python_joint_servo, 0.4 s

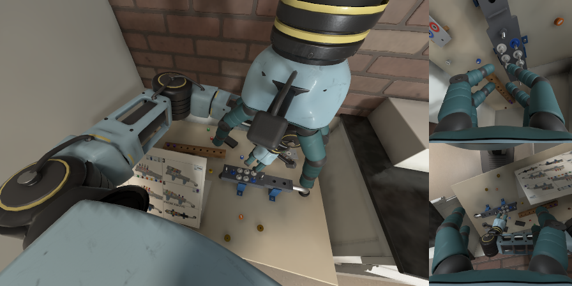R joints 137 11 -85 100 138 -94 3, 264 40 1315, 0 0 -100, 0 100 0, 112, tips 19 -66 131, 19 66 131, -19 66 131, -19 -66 131. L joints 85 17 -97 95 -100 97 -107, 435 58 1009, 3 27 -96, -100 10 -1, 19, tips 19 18 131, 19 -17 131, -19 -17 131, -19 17 131. Torso joints 804. Base. Camera 118 38 1496, 52 31 -80, 50 -86 0
right.servo_j([2.390, 0.197, -1.491, 1.748, 2.406, -1.639, 0.045])
right.gripper.move(0.112)
right.move_thumb(0.019, -0.066, 0.131)
right.move_index(0.019, 0.066, 0.131)
right.move_middle(-0.019, 0.066, 0.131)
right.move_ring(-0.019, -0.066, 0.131)
left.servo_j([1.487, 0.291, -1.691, 1.656, -1.751, 1.694, -1.860])
left.gripper.move(0.019)
left.move_thumb(0.019, 0.018, 0.131)
left.move_index(0.019, -0.017, 0.131)
left.move_middle(-0.019, -0.017, 0.131)
left.move_ring(-0.019, 0.017, 0.131)
torso.move(0.804)
base.move(0.000, 0.000, 0.000)

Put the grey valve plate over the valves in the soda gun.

right.servo_j([2.386, 0.198, -1.494, 1.760, 2.402, -1.629, 0.049])
left.servo_j([1.522, 0.308, -1.608, 1.552, -1.524, 1.773, -1.194])
left.move_index(0.019, -0.018, 0.131)
left.move_ring(-0.019, 0.018, 0.131)
torso.move(0.808)
